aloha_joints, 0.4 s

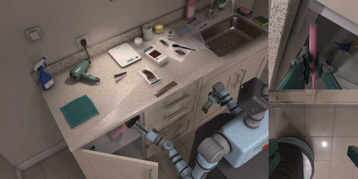R joints 19 5 93 5 -110 0, 406 -240 646, 5 0 -100, 0 -100 0, 120. L joints -5 9 99 -89 -20 35, 498 328 798, 95 31 11, 24 -43 -87, 12. Torso joints 207. Camera -249 720 2111, 58 -31 -75, -53 -84 -7
[-0.096, 0.160, 1.733, -1.555, -0.341, 0.613, 0.10, 0.340, 0.090, 1.627, 0.091, -1.919, 0.004, 1.00, 0.207]

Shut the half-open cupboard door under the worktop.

[0.154, 0.136, 1.441, -1.600, -0.277, 0.890, 0.00, 0.340, 0.091, 1.628, 0.092, -1.920, 0.004, 1.00, 0.207]
